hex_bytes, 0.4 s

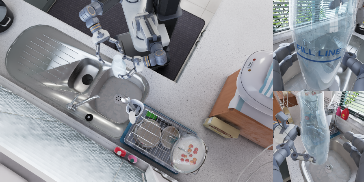R -130 1001 420, 48 40 -78, -85 0 -53, 99, tips 0 -58 146, 12 58 147, -12 57 147. L -94 1086 377, -96 21 -20, -21 0 98, 74, tips 0 48 145, 12 -42 146, -12 -43 146. Camera 1545, 0 98 22, 100 0 0

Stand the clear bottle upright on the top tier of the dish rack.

8007F467780080080034A80080080080080080080080080094C4F94FAA817F977388D800800800800800800800800800
